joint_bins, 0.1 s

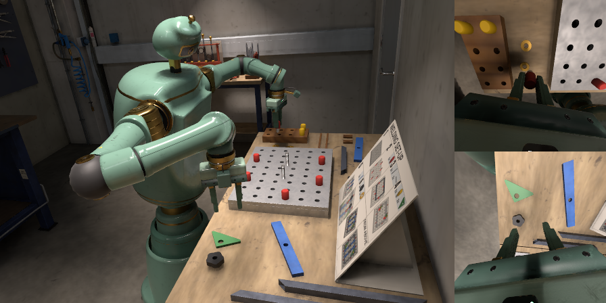R joints 110 86 -90 132 -124 117 -104, 360 -363 169, 1 0 -100, 93 36 1, 50. L joints 101 79 -91 131 124 -108 73, 375 333 120, -1 0 -100, -25 -97 0, 23. Torso joints 259. Base. Camera 625 -1079 674, -30 86 -42, 95 28 -10

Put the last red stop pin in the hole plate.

128 128 128 128 128 128 128 116 127 108 128 123 127 129 142 32 128 128 128 128
